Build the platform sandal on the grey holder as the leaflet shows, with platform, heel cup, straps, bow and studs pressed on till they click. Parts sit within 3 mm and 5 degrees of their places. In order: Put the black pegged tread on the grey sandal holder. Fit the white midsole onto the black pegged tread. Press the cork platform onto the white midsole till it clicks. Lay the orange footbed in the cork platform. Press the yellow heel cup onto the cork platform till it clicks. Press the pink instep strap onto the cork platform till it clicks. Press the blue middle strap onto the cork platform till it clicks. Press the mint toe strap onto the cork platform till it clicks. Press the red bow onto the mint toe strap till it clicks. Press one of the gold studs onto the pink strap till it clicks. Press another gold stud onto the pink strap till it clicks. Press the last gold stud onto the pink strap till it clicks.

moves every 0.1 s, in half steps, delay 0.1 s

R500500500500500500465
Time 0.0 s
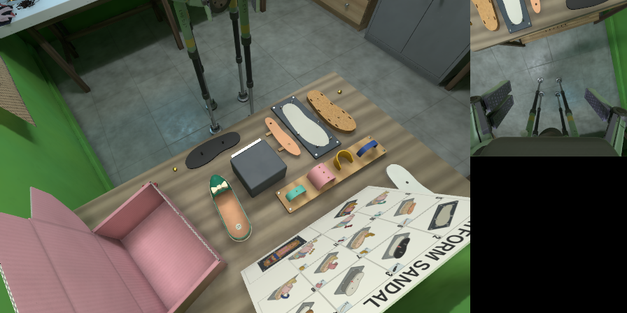C561 R492589415500600500403500476120e410560435

R498504492500504500500
R495512483500508500500
R488524464500516500500
R482538445500526500500
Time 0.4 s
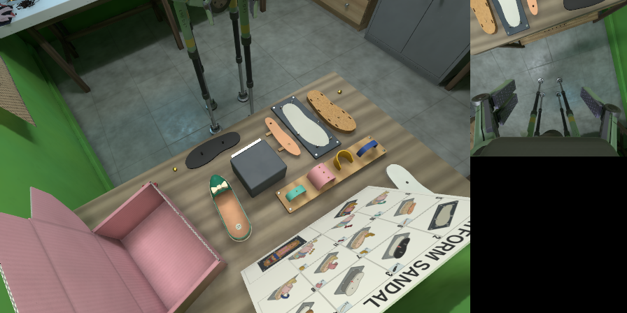C561 R491591413500600500402500480105e409561435

R475548428500534500500
R473554420500538500500
R473556418498538501500e493512498
R473556418498538501500e497510497
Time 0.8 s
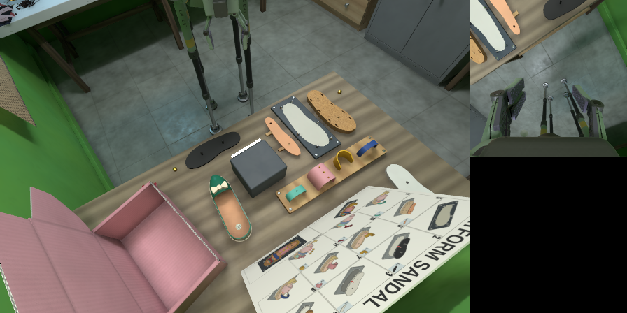C561 R486602397500600501400500506085e407564434

R473556418498540501500e500512492
R474556416498540501500e502514485
R474556416498538499500e505516480
R472556416498538499500e505538467
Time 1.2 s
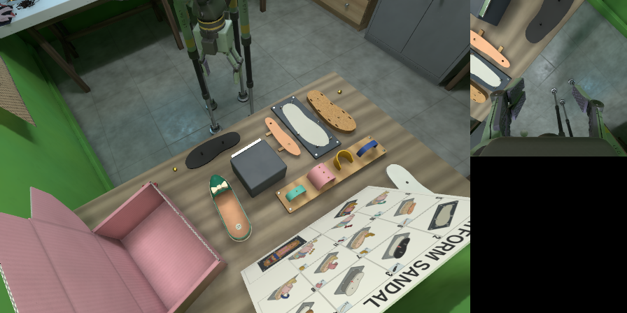C561 R480614380500600501406499534085e408567432

R473556418498538501500e504554462
R474556418498538501500e510544464
R474558416498540501500e516530468
R474556418498540501500e518524470
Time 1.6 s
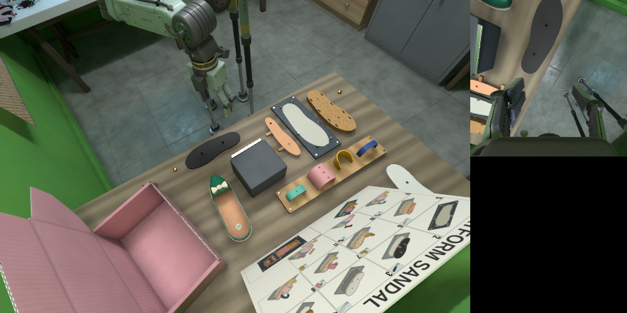C561 R475626362500600501419500559085e409575424

R476558422498536501500e518528470
R478564429498532501500e518532470
R484560451498524501500e511528480
R493546475498512501500
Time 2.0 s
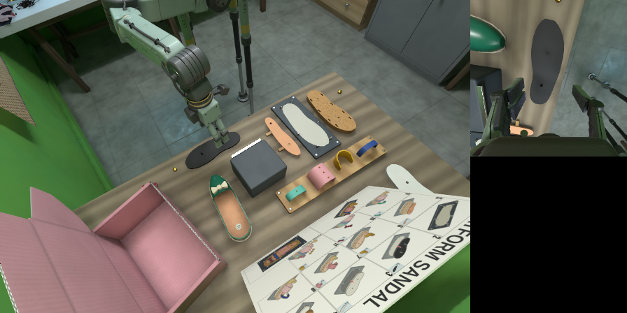C561 R470639347500600501437499577085e413581418

R497526490
hold
hold
hold
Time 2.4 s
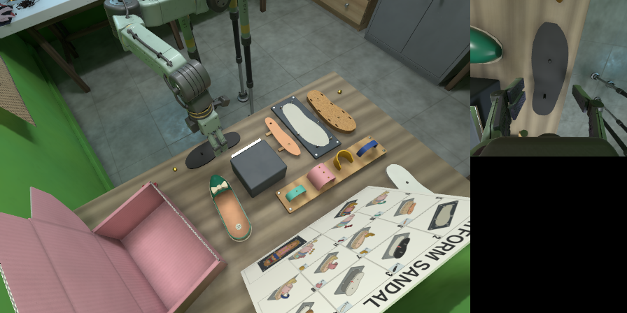C561 R469644345500600500439500579085e414585416

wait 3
R500512500
R498522501
R498530501
R500530500
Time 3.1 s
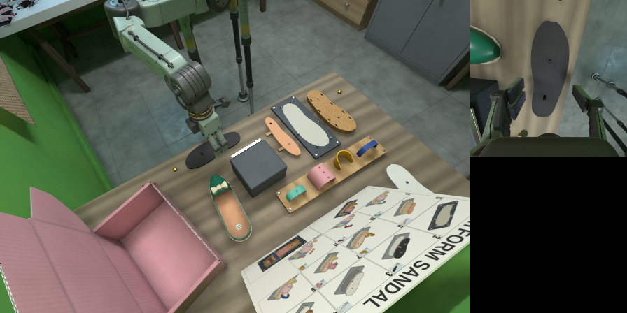C561 R469646345500600500439500579085e414586416

R500524500
R500516500
hold
hold
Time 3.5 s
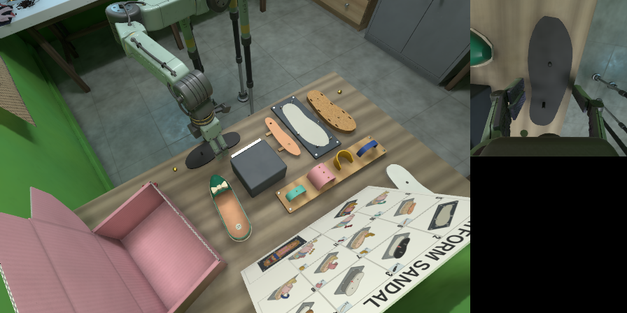C561 R469651345500600500439500579085e413589416

R500500500500500500474
hold
hold
hold
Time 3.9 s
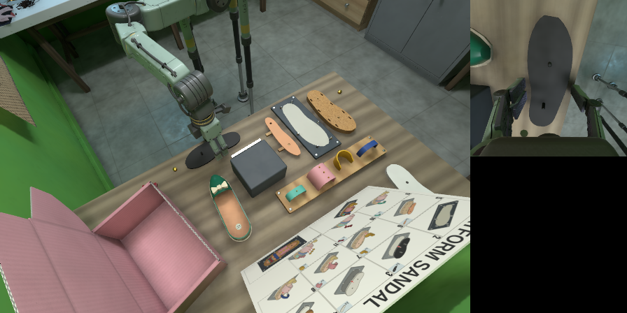C561 R469651345500600500439500579077e413589416

hold
hold
hold
hold
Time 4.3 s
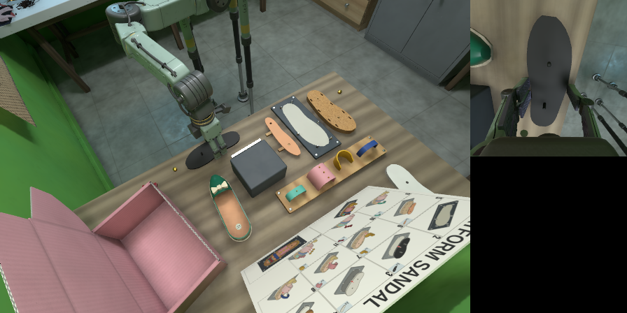C561 R469651345500600500439500579066e413589416

R500500500500500500490
hold
hold
hold
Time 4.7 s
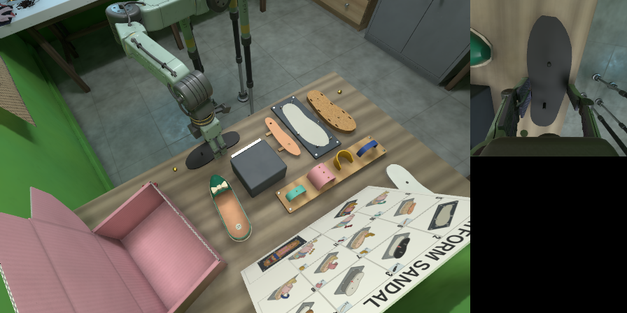C561 R469651345500600500439500579066e413589416

hold
R502490501
R505476505500496500500
R523464521500478500500e500478506
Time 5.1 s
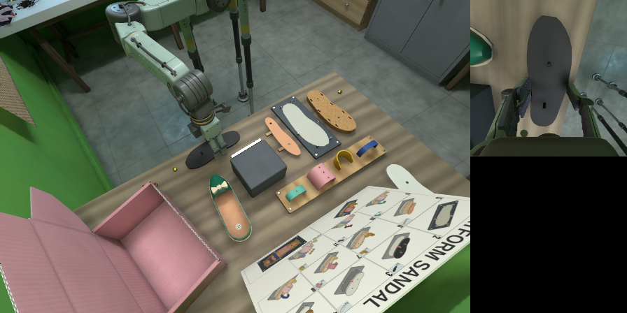C561 R469650345500600500439500579066e413588416

R540460538500456500500e498476509
R557464554500438500500e501484504
R568472564500428500500e506490498
R577478567500422500500e512492492
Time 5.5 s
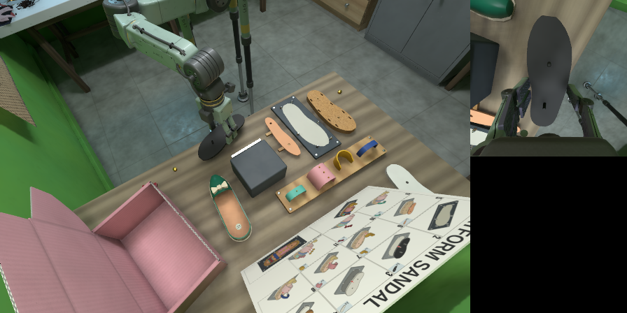C561 R479642354500600500415500553066e413584417

R579480565502424499500e519494486
R584482555502426499500
R592486545502428499500
R599490528500436500500
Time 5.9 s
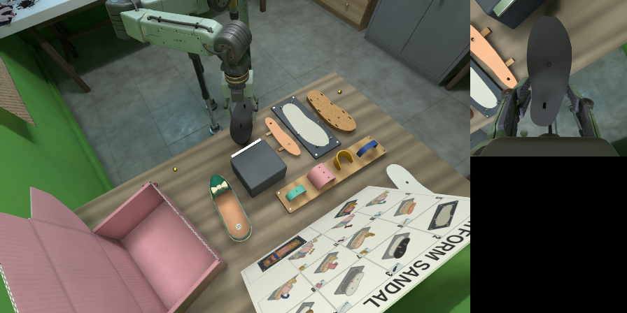C561 R496638367500600500400500499066e417583414

R601494513500446500500e570500455
R601500496500454500500e580502454
R599504484500462500500e585506457
R599506476499466498500e589506462
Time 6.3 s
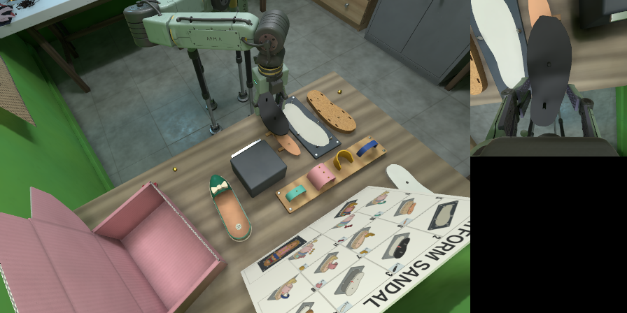C561 R518637369499600500408499461066e432584404

R596508473499470498500
R588516475499474498500
R575526479498480499500
R542530486498488499500
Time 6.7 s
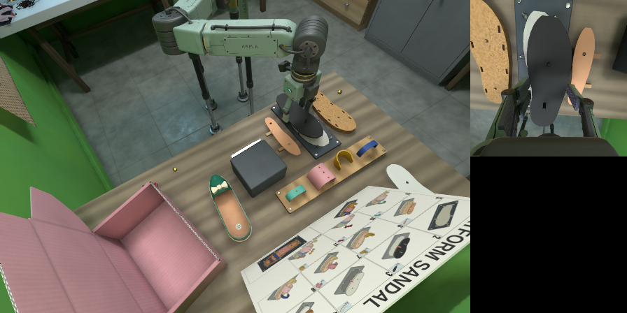C561 R538640364500600501419500442066e452587397

R515526494
R501516498
R499506498500500500500
hold
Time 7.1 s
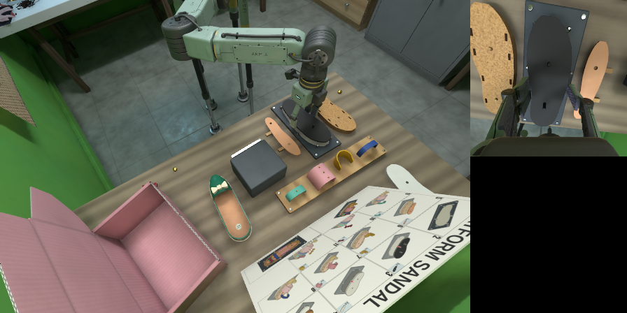C561 R541645362500600500421500439066e457590395

hold
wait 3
R499500498498504501500
R501502498498508501500e501490502
hold
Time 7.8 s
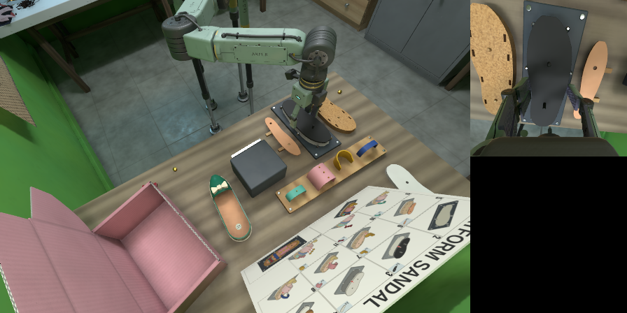C561 R541645362500600499420499440066e457590395

R500504500
R500512500
R500520500
R500516500
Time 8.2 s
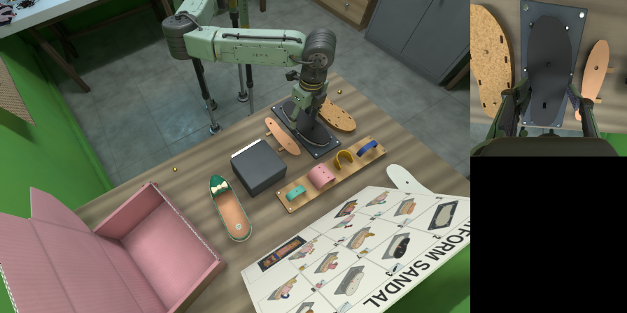C561 R541647362500600499419499442066e458590395

R500510500
hold
hold
hold
R500500500500500500510
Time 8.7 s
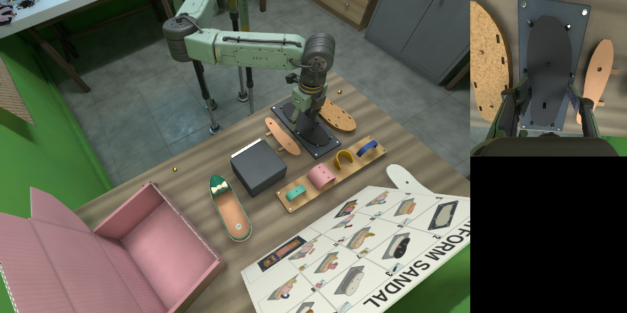C561 R541648362500600500419499442066e458591395

hold
hold
hold
hold
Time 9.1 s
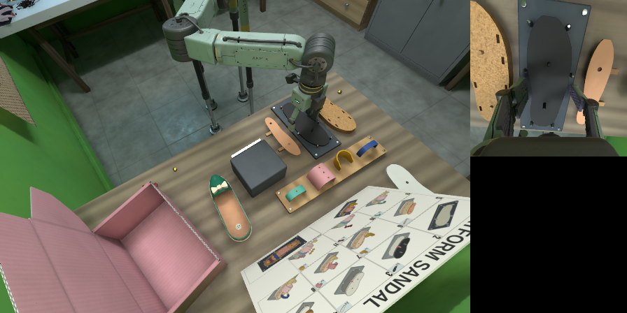C561 R541648362500600500419499442076e458591395

hold
R500488500
R502472501
R515452500500502500500
R533440499500504500500
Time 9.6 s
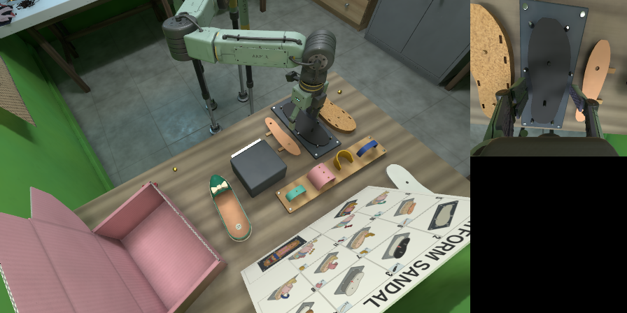C561 R542646362500600500419500442076e458590395

R560444499500506500500e563468501
R581452500500508500500e584474501
R585458501500508500500e590480503
R577464501500508500500e581484508
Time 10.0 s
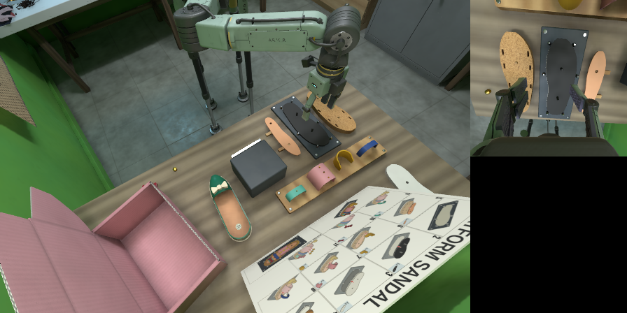C561 R553634362500600500416500445076e470584395

R556472501
R535484500
R512494499499502498500
R504498499
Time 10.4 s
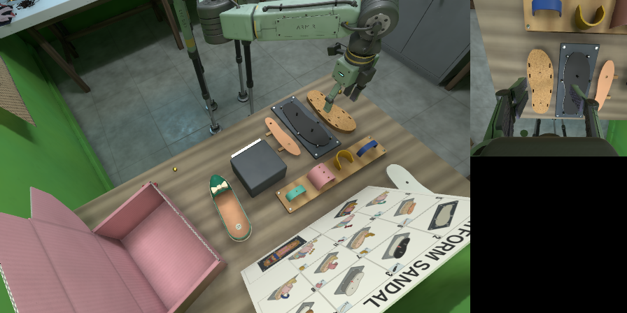C561 R566628362500600500415500448076e484582397

R500500500
hold
B501500500
B507500500
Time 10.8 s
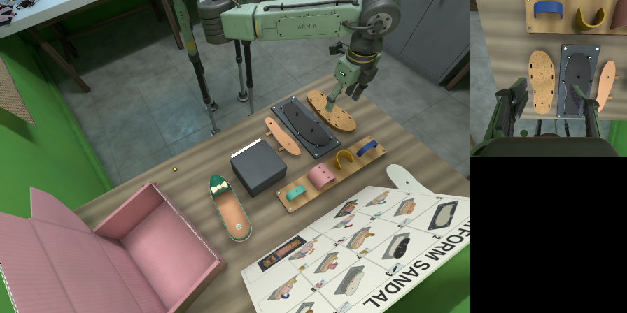C561 R566628362500600500414500449076e484582397

B519500500
B533500501
B546500501
B556500501
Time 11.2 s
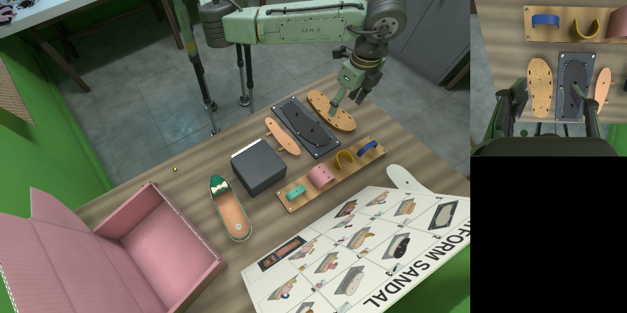C561 R568627356501600500414500449076e486582390

B561500500
B561500501
B560500501
B555500501
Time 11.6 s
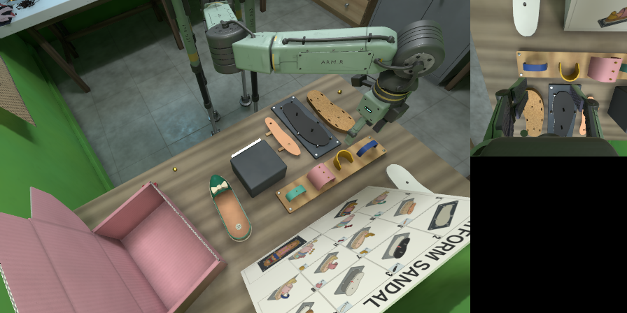C561 R574628331500600500414500449076e492582365

B547500500
B535501500
R499496502498500501500 B523501500
B509500501
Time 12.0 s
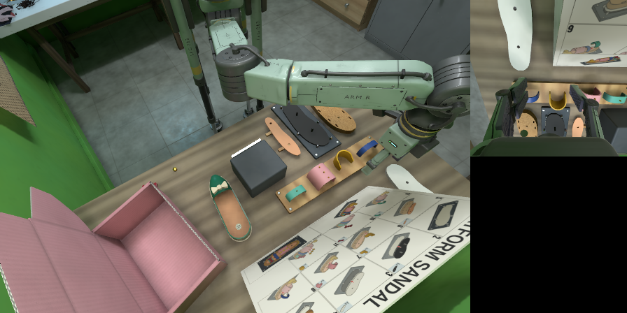C561 R580628311500600500414501448076e497582345

hold
hold
hold
hold
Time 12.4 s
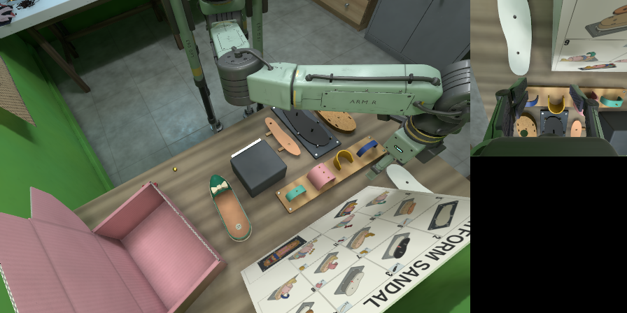C561 R580628309500600500414500448076e498582343

R500500500
hold
hold
R512500499
R527498499500502500500
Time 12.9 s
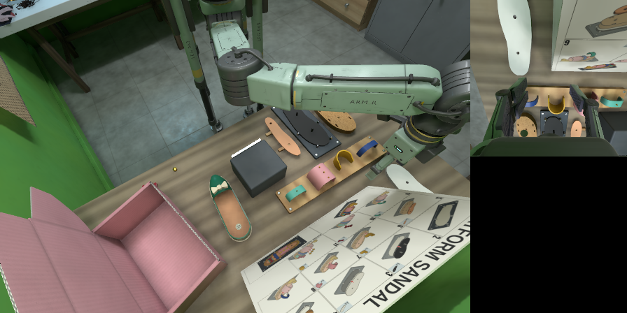C561 R580628309500600500414500448076e498582343

R549498498500506500500
R569502495500508500500
R584520495500508500500
R584542495500508500500
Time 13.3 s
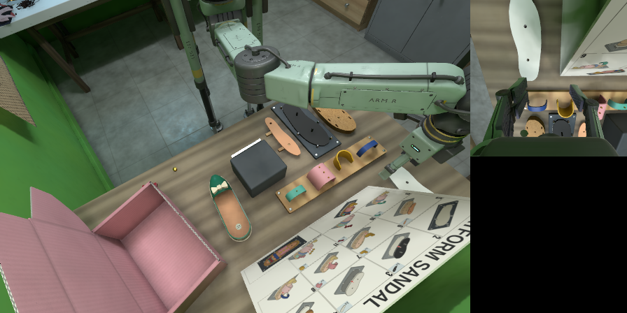C561 R590628308500600500413500451076e509583346

R561560495498506501500e565526523
R534568496498504499500
R514554498
R506536500
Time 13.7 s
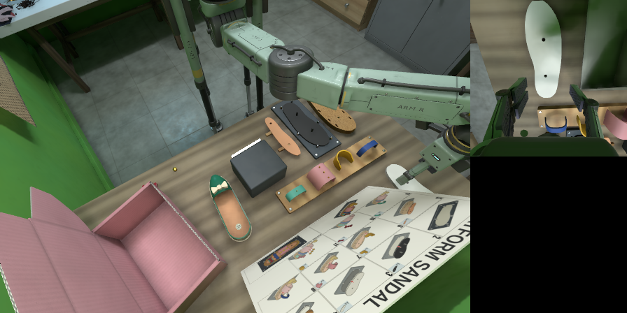C561 R603639308500600500411500455076e524589350

R502518499
R500506500500500500500
hold
hold
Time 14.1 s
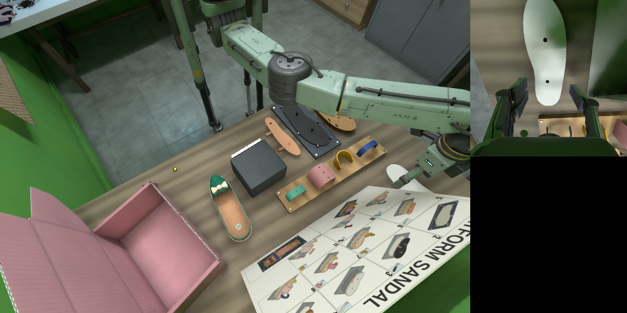C561 R604644308500600500410500456076e524592350

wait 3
R500510500
R499520498
R499526498
R500524500
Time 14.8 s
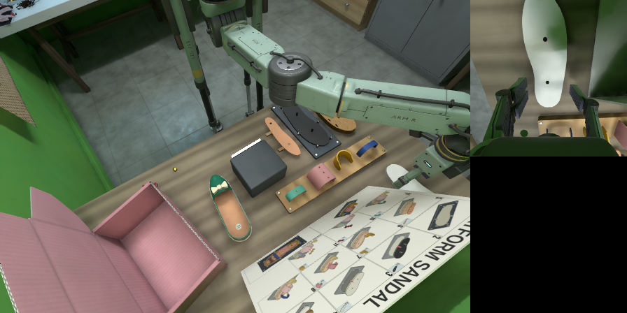C561 R604646308500600500410500456076e524593349

R500520500
R500514500
hold
hold
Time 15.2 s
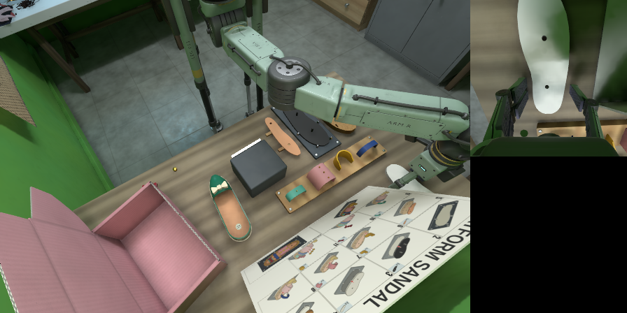C561 R604650308500600500410500455076e524595349

R500500500500502500475
hold
R500500500500500500500
hold
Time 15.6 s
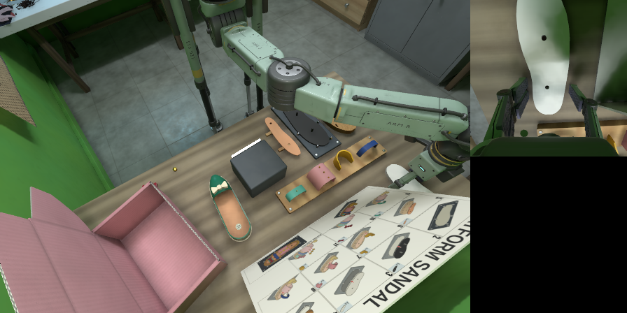C561 R604650308500600500410500456071e524595349

hold
hold
hold
hold
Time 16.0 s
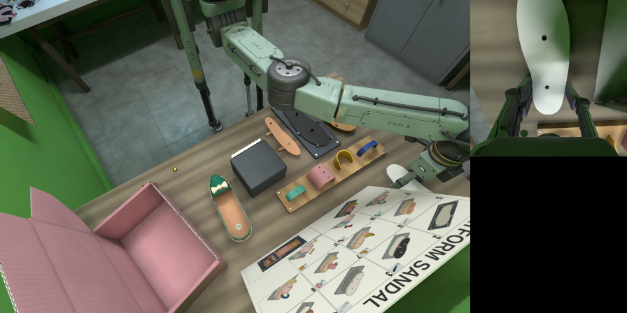C561 R604650308500600500410500456058e524595349

R500500500500500500490
hold
hold
hold
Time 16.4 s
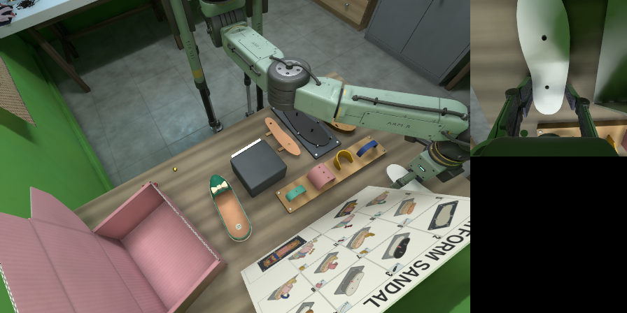C561 R604650308500600500410500456058e524595349

R500488500
R498472501
R490446509
R479430521500498500500e467454495
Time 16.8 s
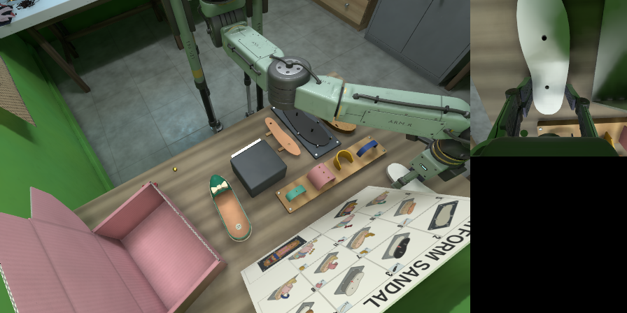C561 R604648308500600500410500456057e524594349

R457432539e437452483
R437450557500496500500e407464474
R426472569502496499500e395478474
R423490574504496501500e399486481
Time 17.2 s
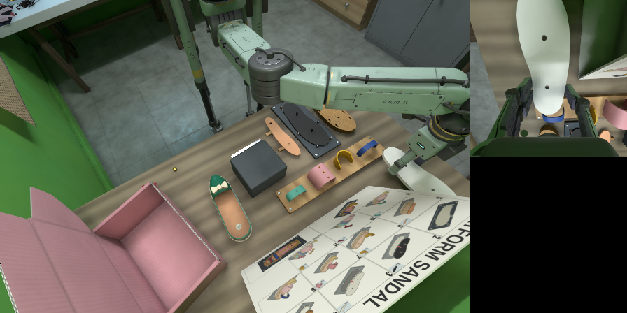C561 R595635315500600499411500454057e510585345

R423498574502496501500e407492487
R419500575502496501500e409492493
R419500575e412494498
R421500574e418492503
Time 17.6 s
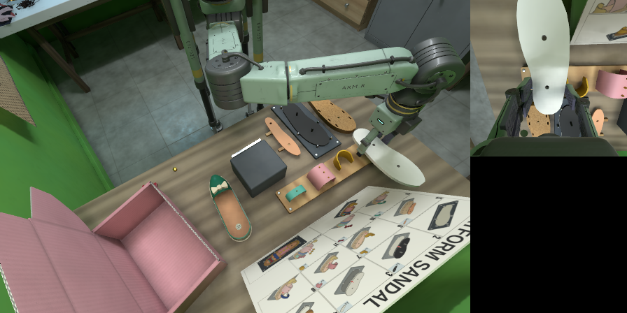C561 R579633331501600499412500452057e489582342

R423502574e423492507
R423502574e426494511
R423502574502502501500e427496513
R421502574e428496516
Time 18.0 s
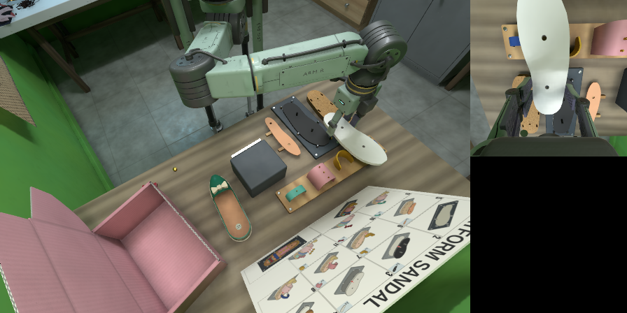C561 R562634347501600499412500452057e472581343

R421504574502502501500e431496520
R423506574502504501500
R432516567
R443528556502504501500
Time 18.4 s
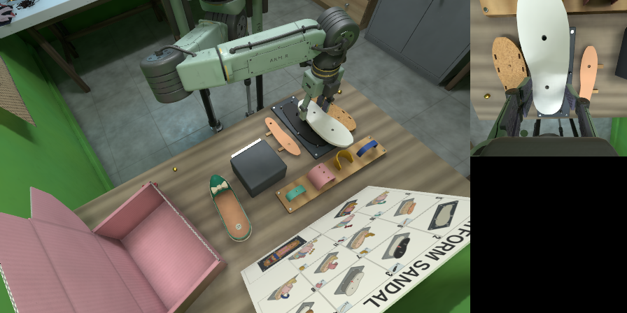C561 R545634362500600499411500454057e456580348

R466532533
R485530515
R499518502
hold
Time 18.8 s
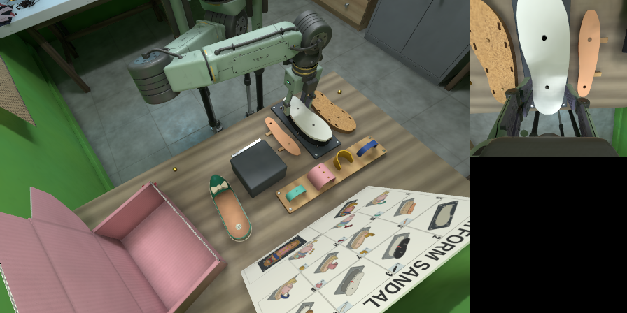C561 R537640370500600500411500455057e449583349

hold
hold
R500500500
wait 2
R502502501
R502504501498498501500
R502504501
